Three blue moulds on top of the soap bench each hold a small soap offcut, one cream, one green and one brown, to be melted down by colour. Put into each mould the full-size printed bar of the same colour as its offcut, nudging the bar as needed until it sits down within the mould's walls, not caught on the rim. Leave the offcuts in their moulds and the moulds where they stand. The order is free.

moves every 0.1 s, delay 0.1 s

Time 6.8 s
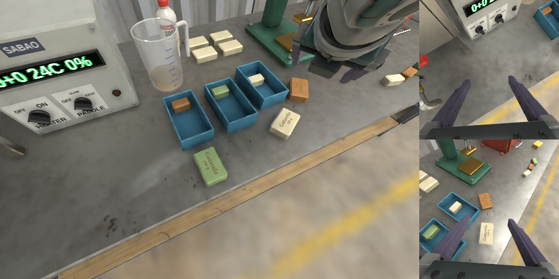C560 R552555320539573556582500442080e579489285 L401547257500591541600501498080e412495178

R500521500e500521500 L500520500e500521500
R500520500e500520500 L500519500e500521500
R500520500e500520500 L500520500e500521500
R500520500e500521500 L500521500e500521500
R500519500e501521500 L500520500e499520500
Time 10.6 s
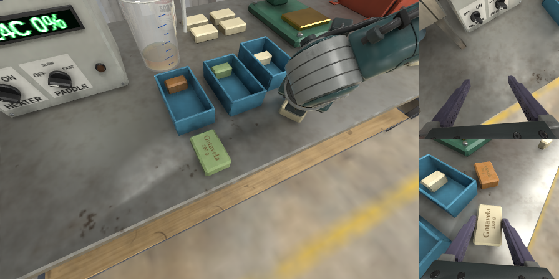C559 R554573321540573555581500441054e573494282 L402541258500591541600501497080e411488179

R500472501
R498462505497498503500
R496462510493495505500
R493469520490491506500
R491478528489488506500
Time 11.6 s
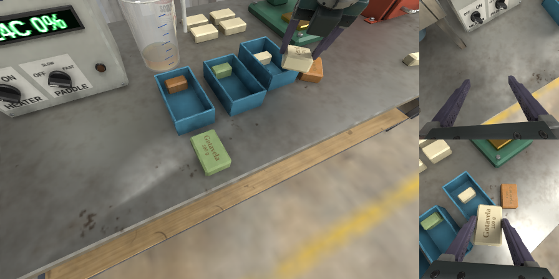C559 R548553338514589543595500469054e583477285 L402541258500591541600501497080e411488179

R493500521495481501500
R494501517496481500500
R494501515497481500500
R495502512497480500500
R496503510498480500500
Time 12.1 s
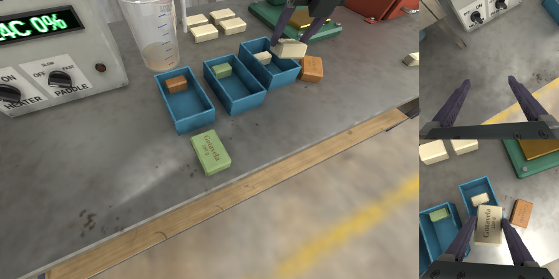C559 R545553347500592538600500501054e580476287 L402541258500591541600501497080e411488179

R497503508498480500500
R497504506498481500500
R497504504499481500500
R498505503500482499500
R499511502500488499500
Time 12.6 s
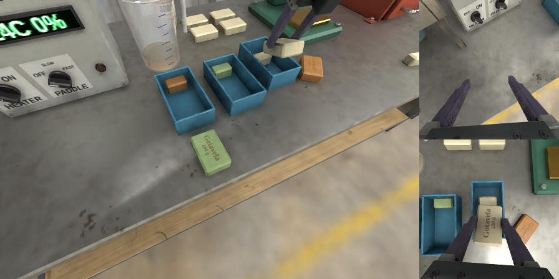C559 R543556351487594533593500536054e577478287 L402541258500591541600501497080e411488179

R499517500500494500500
R499514499500498500500
Re497499502
hold
hold
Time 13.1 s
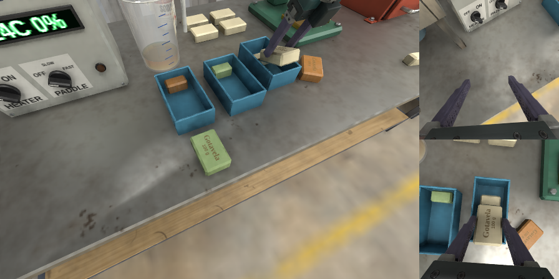C559 R543560351486594532591500541054e575479288 L402541258500591541600501497080e411488179

hold
R501504501
R500509502
R499511503
R498510505501500501500
R499508505505500502500
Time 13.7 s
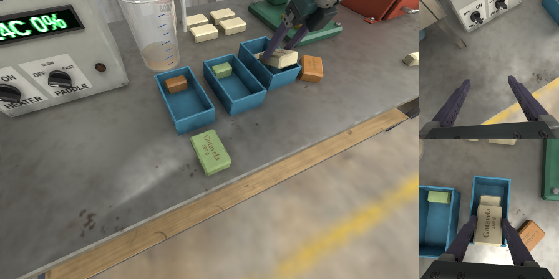C559 R542564352486594532591500541054e572482288 L402541258500591541600501497080e411488179

R499506503509500503500
R501506501513500505500
R501507500515500507500
R501509498516500508500
R500509497515500508500
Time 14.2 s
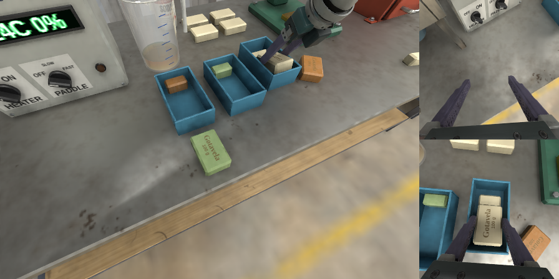C559 R542567353480586547591499541054e577484285 L402541258500591541600501497080e411488179

R499507497512500506500
R500505499509500504510
R501502500506500502503
R501501500
hold
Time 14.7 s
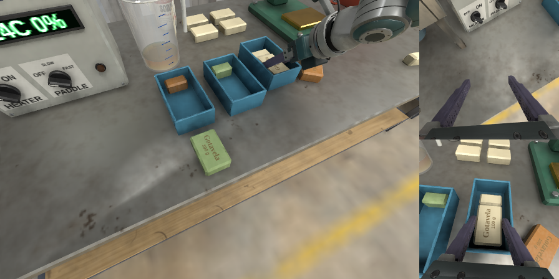C559 R542570352472573562591500541054e582491278 L402541258500591541600501497080e411488179

R500500501500500500500
hold
hold
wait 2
R500495500
R500491500
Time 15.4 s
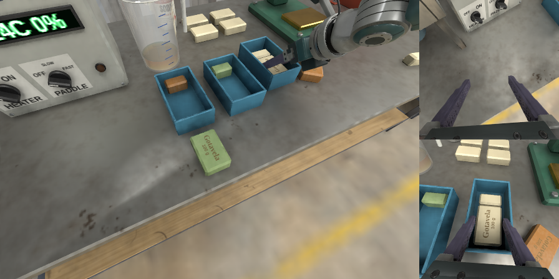C559 R542570352472573562591500541057e583491278 L402541258500591541600501497080e411488179

hold
R500497500
hold
hold
hold
R500487500
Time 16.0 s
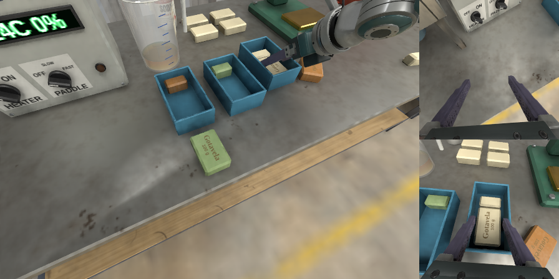C559 R542568352472573562591500541057e584490278 L402541258500591541600501497080e411488179

R501474500500501500500
R504467501500506500500
R508471501500512500515
R514479502501516501500
R522487502501518501523
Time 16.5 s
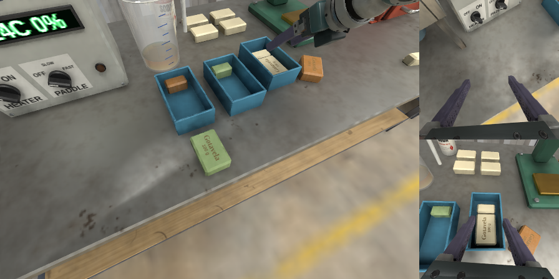C559 R545555352481573566596500528061e590484277 L402541258500591541600501497080e411488179

R528494502501519500500
R532499502501519500500
R535504501501519500500
R536507501501519500500
R534509500501519500500
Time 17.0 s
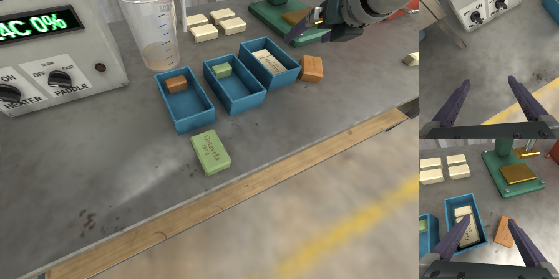C559 R561555353503572570600500496080e592484275 L402541258500591541600501497080e411488179

R530510500501518500500
R522508500501514499500
R515506500501511499500
R508503500
hold
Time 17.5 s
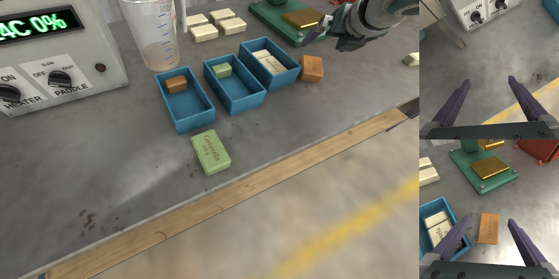C559 R571558353518571569597500474080e590487275 L402541258500591541600501497080e411488179

hold
hold
R500509501
R500519502
R500526502500501500500
R501525502
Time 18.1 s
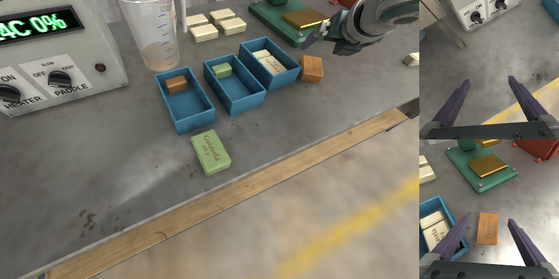C559 R572562353518571568597500474080e588489275 L402541258500591541600501497080e411488179

R501523502
R501519502
R500512501
hold
hold
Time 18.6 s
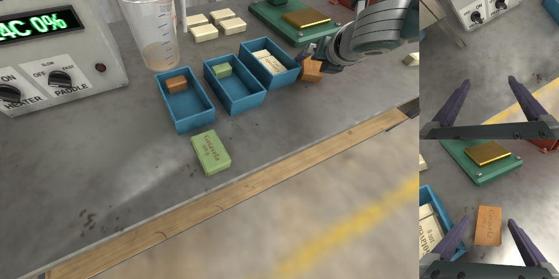C559 R572572354519570568596500473080e582495275 L402541258500591541600501497080e411488179

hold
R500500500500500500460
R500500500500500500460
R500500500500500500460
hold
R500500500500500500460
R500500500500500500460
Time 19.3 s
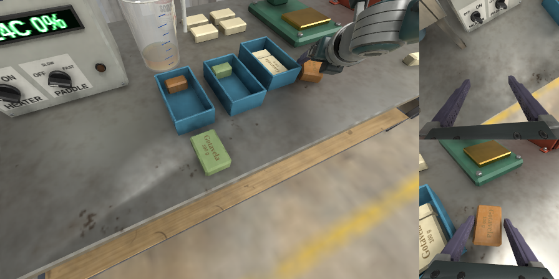C559 R572572354519571568596500473058e582495275 L402541258500591541600501497080e411488179

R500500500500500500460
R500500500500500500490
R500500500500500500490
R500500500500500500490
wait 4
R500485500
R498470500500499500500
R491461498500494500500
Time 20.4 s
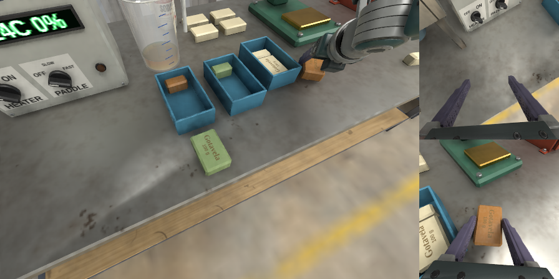C559 R572569354519571568596500473054e583495275 L402541258500591541600501497080e411488179

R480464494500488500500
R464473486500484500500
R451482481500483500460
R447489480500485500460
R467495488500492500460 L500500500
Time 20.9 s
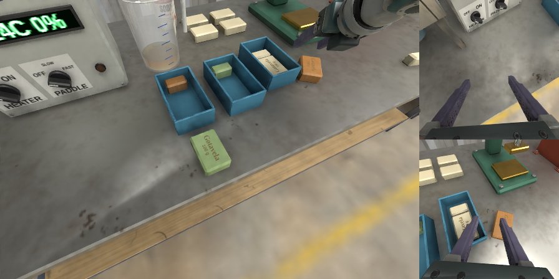C559 R554555348502571571600500497044e591486274 L402541258500591541600501497080e411488179

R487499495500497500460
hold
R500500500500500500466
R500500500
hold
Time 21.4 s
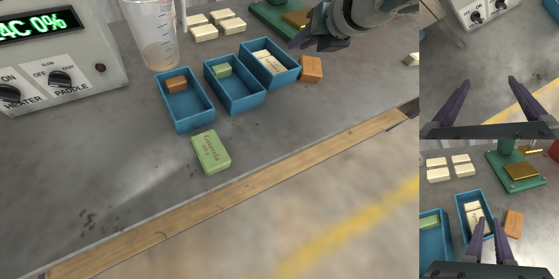C559 R551554346500570571600500499012e590487275 L402541258500591541600501497080e411488179

hold
R510502503500503500540
R520504506500507500540
R527505508500510500540
R528506508500510500540
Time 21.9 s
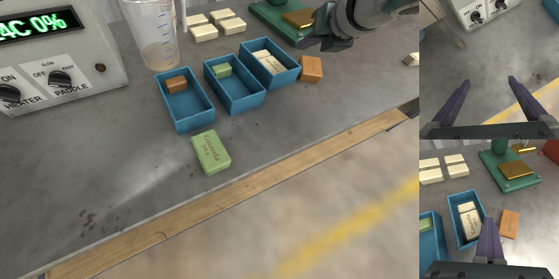C559 R556555348505570571600500493001e591487275 L402541258500591541600501497080e411488179

R528506508500510500540
R528506508500510500540
R525505507500509500540
R520504506500508500532
R512502503
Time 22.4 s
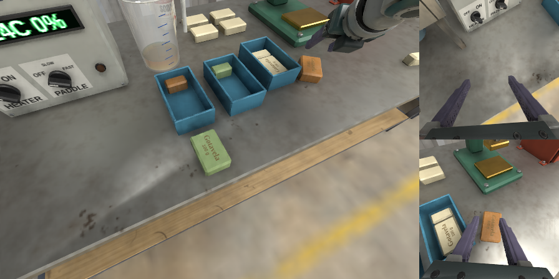C559 R570558352517571569597501476051e590487274 L402541258500591541600501497080e411488179

hold
hold
hold
R500510501
R501519502
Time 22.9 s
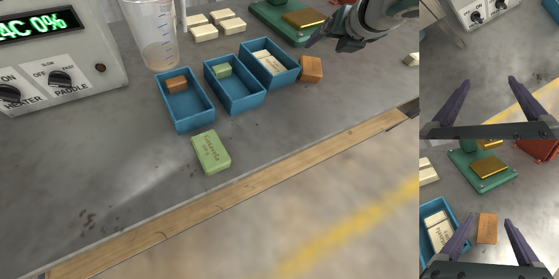C559 R571559352518570569597501475065e590488274 L402541258500591541600501497080e411488179

R501525503
R501525503
R501523503
R501519502
R501512501
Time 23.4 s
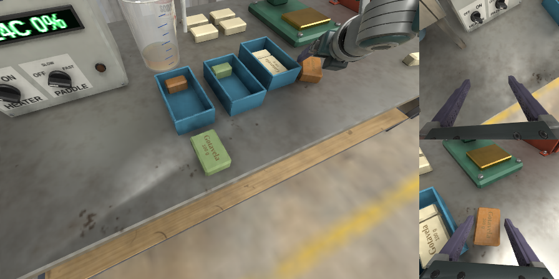C559 R571571354518571569597500475065e583495275 L402541258500591541600501497080e411488179

hold
hold
hold
R500500500499500500460
R500500500499500500460
R500500500500500500460
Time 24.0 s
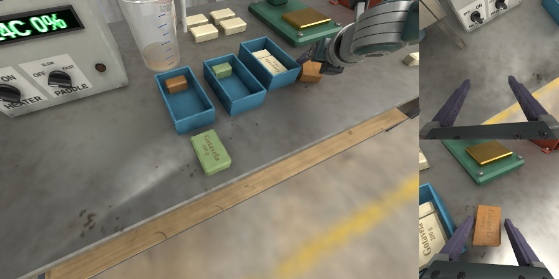C559 R572572354518571568597500475065e582495275 L402541258500591541600501497080e411488179

R500500500500500500460
R500500500500500500490
R500500500500500500490
R500500500500500500490
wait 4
R500485500
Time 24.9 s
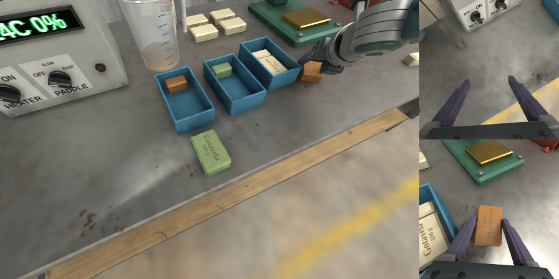C559 R572572354518571568597500474054e582495275 L402541258500591541600501497080e411488179

R498470500500499500500
R492461498500494500500
R481464494500489500500
R464472487501485500500
R451481482501484500500
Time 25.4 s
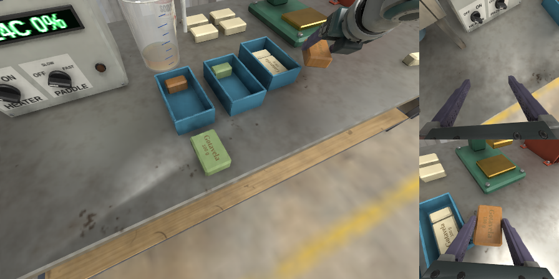C559 R567558352511571570599500484054e590488275 L402541258501591541600501497080e411488179

R443489478500484500500
R442492477500486500500
R441494477500487500500
R441496477500487500500
R441498477500488500500
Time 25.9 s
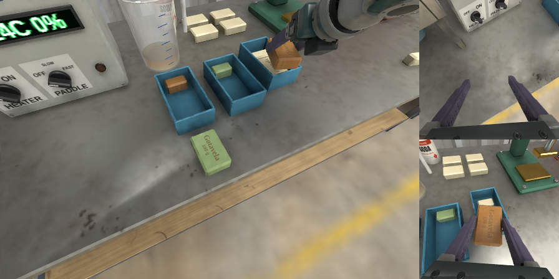C559 R539553341494571571600500509054e589488275 L402541258500591541600501497080e411488179

R442499477500489500500
R442499476500489501500
R442500476500489501500
R442502476500489501500
R442504476500490500500
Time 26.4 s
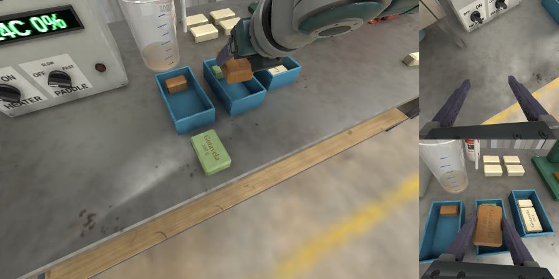C559 R510553330480571568596500528054e576496278 L402541258500591541600501497080e411488179

R444506477500490500500
R449509479500491500500
R465516485500494500500
R483520492500497501500
R495516497
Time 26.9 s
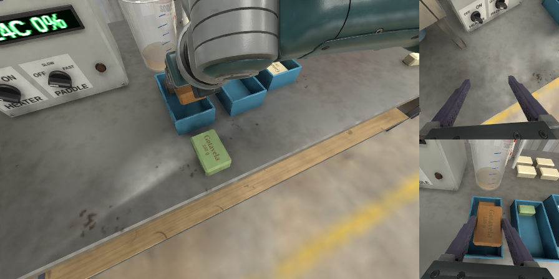C559 R486559320471570565591500541054e557504277 L402541258500591541600501497080e411488179

R500507499499499500500
hold
R501499501
hold
hold
R499504500
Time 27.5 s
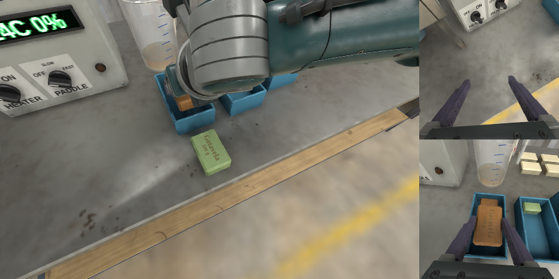C559 R486561320471571564591500541054e557504277 L402541258500591541600501497080e411488179

R498509499
R498514499
R499515500
R500516500
R500515500500500500510
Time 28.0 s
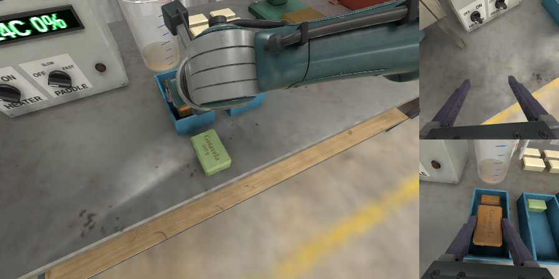C559 R485567320471571564591500541054e555506275 L402541258500591541600501497080e411488179

R500510499500500500503
hold
hold
hold
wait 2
R500496500
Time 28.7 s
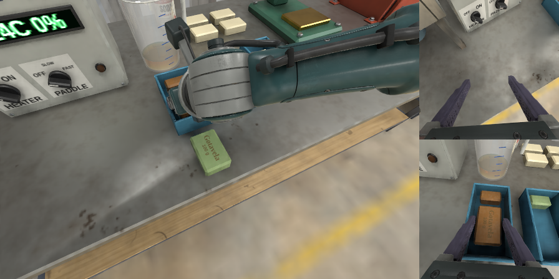C559 R485570319471571564591500541057e554507274 L402541258500591541600501497080e411488179

R500492500
R500492501
hold
hold
hold
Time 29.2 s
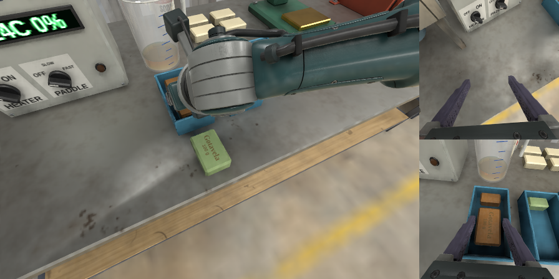C559 R485568320471571564591500541057e555506275 L402541258500591541600501497080e411488179

R500485500
R501471498501500500514
R506463488502500501500
R512467474503500501523
R519481460503500501500
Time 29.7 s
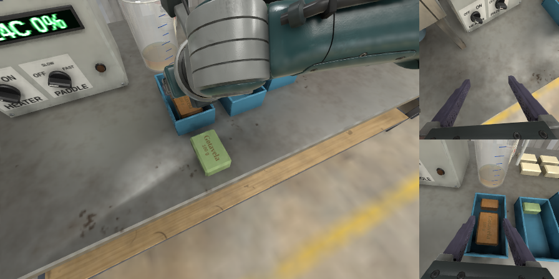C559 R487557316470570565591500541066e561504276 L402541258500591541600501497080e411488179

R523496451
R524507448499501500500
R523512451497501499500
R519513460495501497500
R514512470493500496500
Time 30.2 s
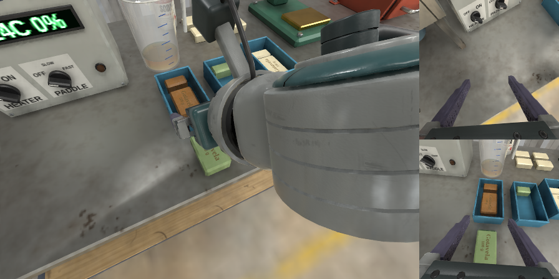C559 R498556293471570565591500541080e569509268 L402541258501591541600501497080e411488179

R507507484
hold
hold
hold
R500509501
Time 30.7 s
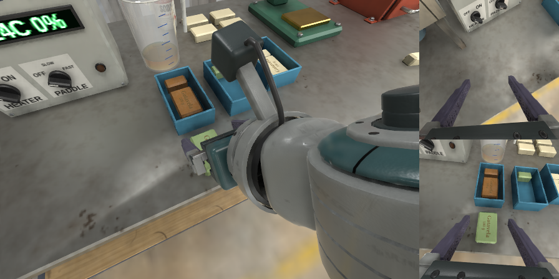C559 R500559288473574561591500541080e570509267 L402541258500591541600501497080e411488179

R499519501
R499525501
R498525502
R499523502
R499519501
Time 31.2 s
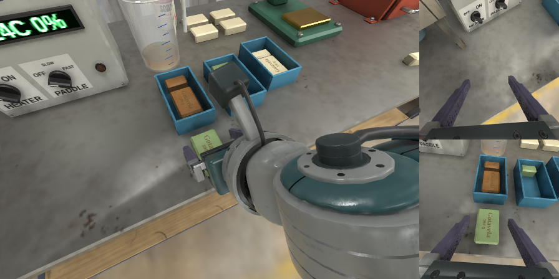C559 R500568289473574561591500541080e568511265 L402541258500591541600501497080e411488179

R499512500
hold
hold
hold
R501499501500500500460
R501500501500500500460
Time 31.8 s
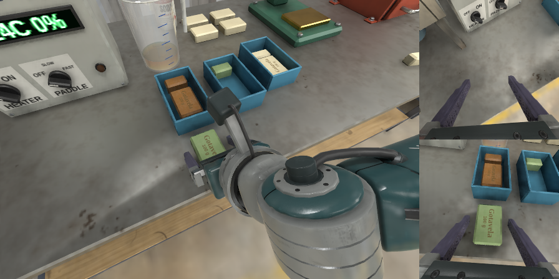C559 R500572289473574561591500541080e568512265 L402541258500591541600501497080e411488179

R500500500500500500460
R500500500500500500460
R500500500500500500460
R500500500500500500460
R500500500500500500490
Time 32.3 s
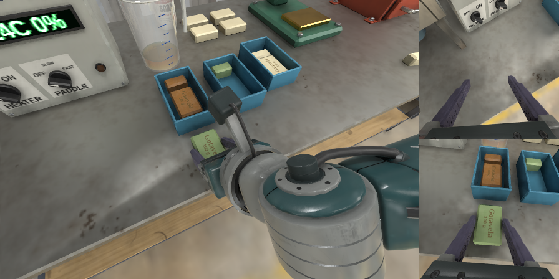C559 R500572289472574561591500541055e568512265 L402541258500591541600501497080e411488179

R500500500500500500490
R500500500500500500490
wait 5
R500485500e502495507
R500471501
R501460505505500502500
R502458512509500504500
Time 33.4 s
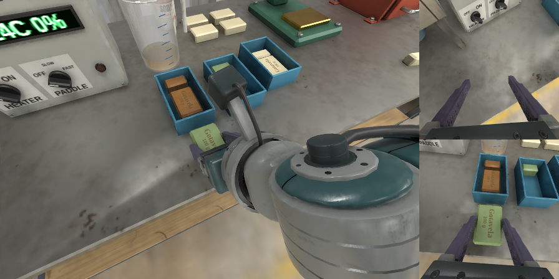C559 R500565289472574561591500541054e569510267 L402541258500591541600501497080e411488179

R508463527511500505500
R513471543509500504500
R518483552504500502500
R519492554499500500500
R520500554496500498500
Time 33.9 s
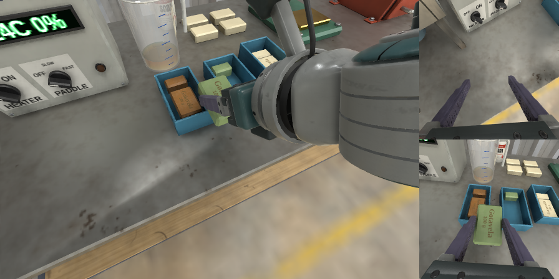C559 R505551306468565569591500541054e577502272 L402541258501591541600501497080e411488179

R520504554494500497500
R520510551493500496500
R518515547492500496500
R512521530
R506523513
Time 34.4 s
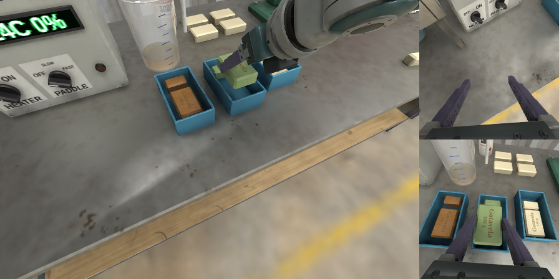C559 R515557333472574561591500541054e581491279 L402541258500591541600501497080e411488179

R502517501
R500507499
R500501499499500500500
hold
R500500500
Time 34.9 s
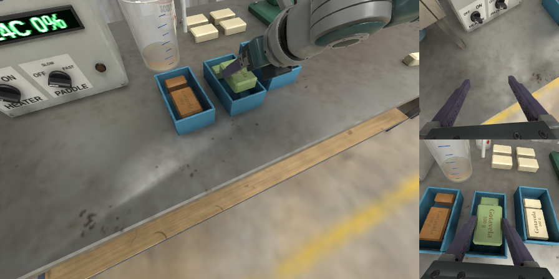C559 R516561333472574561591500542054e579493279 L402541258500591541600501497080e411488179

hold
R499503500
R498507499
R498512499
R499515499
R500517500
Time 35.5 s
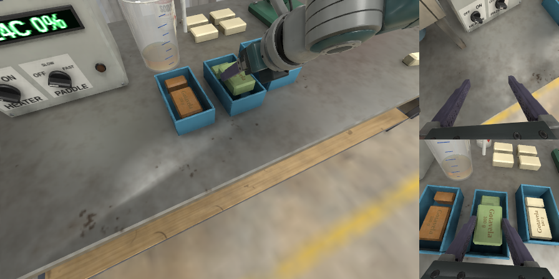C559 R515564333472574561591500542054e578494279 L402541258500591541600501497080e411488179

R500517500
R500513500500500500510
R500506500500500500503
hold
hold
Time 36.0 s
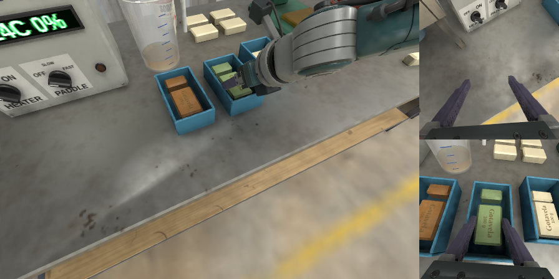C559 R515571333472574561591500542054e576497278 L402541258500591541600501497080e411488179

hold
hold
hold
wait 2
R500488500
R500474499
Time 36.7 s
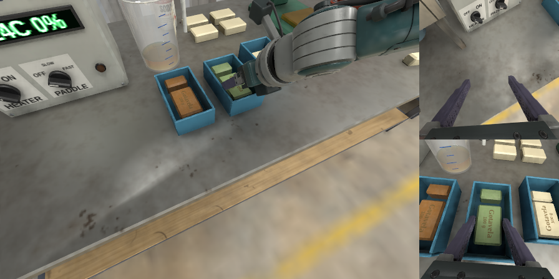C559 R515570333472574561591500542057e576497278 L402541258500591541600501497080e411488179

R501461497
R503456493500500500523
R507457486
R510462479
R510472478
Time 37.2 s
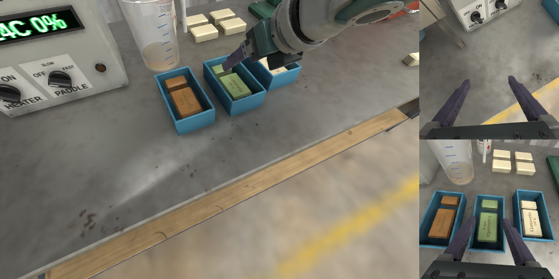C559 R516553330472574561591500541057e583489279 L402541258501591541600501497080e411488179

R509482482
R505491490
hold
hold
hold
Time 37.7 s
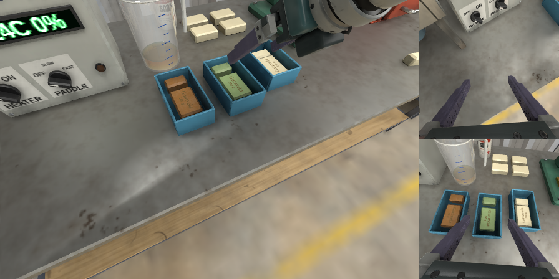C559 R520544323472574561591500541080e589484277 L402541258500591541600501497080e411488179

hold
hold
hold
hold
hold
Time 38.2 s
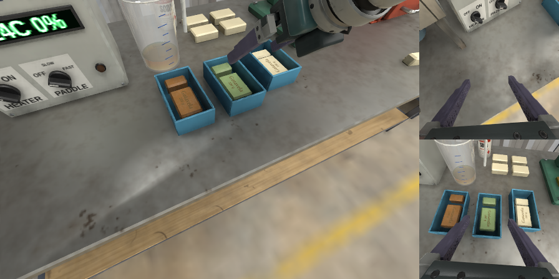C559 R520544323472574561591500541080e589484277 L402541258500591541600501497080e411488179

hold
hold
hold
hold
hold
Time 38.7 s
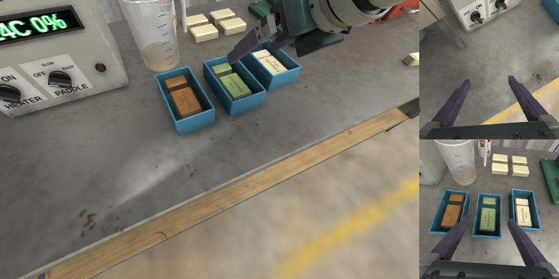C559 R520544323472574561591500541080e589484277 L402541258500591541600501497080e411488179

done
